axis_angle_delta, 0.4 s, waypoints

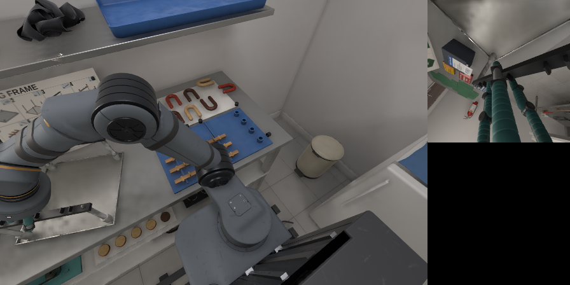R 362 526 157, 17 54 -82, -26 -78 -57, 42. Base. Camera 4 132 668, 51 -30 -81, -50 -87 0

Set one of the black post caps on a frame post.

position: 0.2 -1.6 3.1; rotation: 0.82 -0.56 0.08 0.3
base: 0.0 0.0 0.0
